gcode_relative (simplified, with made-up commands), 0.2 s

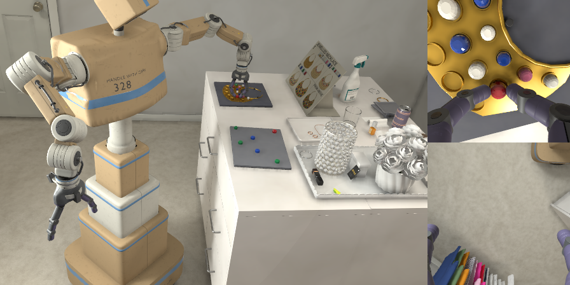R 405 -524 177, 0 0 -100, 0 100 0, 126, tips 0 -74 146, 0 74 147. L 128 716 34, 0 0 -100, 88 48 0, 16, tips 0 16 146, 0 -16 146. Base. Camera 1188 -994 1071, -47 68 -56, 78 62 9

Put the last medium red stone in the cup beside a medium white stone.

T2 G91 G1 X0.1 Y-0.4 Z8.5 A0.0 B0.0 C0.0 S19.1
T2 M100 (thumb) 0.0 1.6 0.1
T2 M100 (index) 0.0 -1.5 0.0
